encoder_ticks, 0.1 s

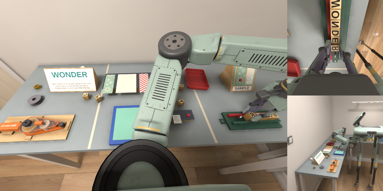R joints 14 106 81 100 73 96 155, 427 -452 60, 0 0 -100, -100 1 0, 23. Torso joints 538. Base. Head -3 52. Camera 231 -4 461, 62 -3 -79, -5 -100 0
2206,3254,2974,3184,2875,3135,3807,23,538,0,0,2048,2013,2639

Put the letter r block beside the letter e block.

2204,3250,2980,3188,2881,3130,3805,20,538,0,0,2048,2012,2638
